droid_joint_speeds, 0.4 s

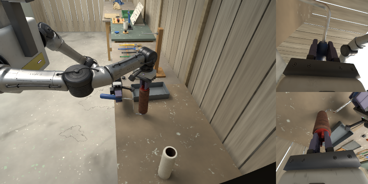R joints 87 0 -77 43 79 -95 163, 676 -7 241, 1 2 -100, -86 52 1, 17. L joints 32 27 -49 93 123 -33 10, 529 5 126, 24 -97 0, 0 0 100, 28. Torso joints 382. Base. Camera 652 -710 753, -1 78 -62, 100 5 4

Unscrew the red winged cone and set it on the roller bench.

[0.01, 0.00, -0.02, -0.01, 0.03, 0.01, -0.82, 1.00, 0.00, 0.00, 0.00, 0.00, 0.00, 0.00, 0.00, 0.99, 0.001, 0.000, 0.000, 0.000]
